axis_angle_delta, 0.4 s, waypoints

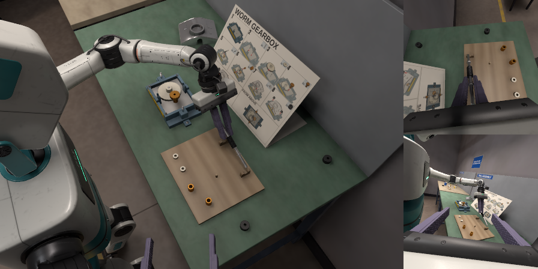R 280 -266 234, 47 87 -12, 88 -45 14, 128. L 567 6 92, 5 -46 -89, -99 -10 0, 16. Base. Camera 250 -445 936, 25 48 -84, 88 -48 -2

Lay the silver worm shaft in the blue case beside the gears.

right position: 0.0 0.0 0.0; rotation: -0.93 0.00 -0.37 0.1
left position: -2.0 5.7 1.8; rotation: -0.05 0.01 1.00 17.6; gripper: 0.0
